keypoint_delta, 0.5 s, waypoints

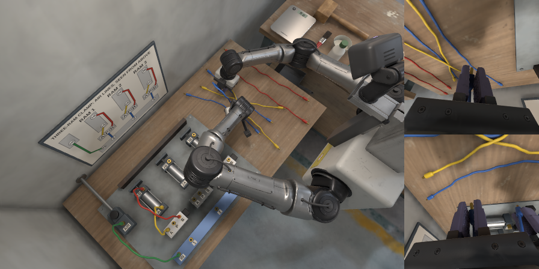R 98 1017 549, -10 99 -14, 80 0 -60, 12. L 143 1044 430, -6 97 25, -97 0 -24, 12. Base. Camera 1170, 0 95 31, 100 0 0

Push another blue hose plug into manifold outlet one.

R546499496470489482442489487 L444501515517489541496489529
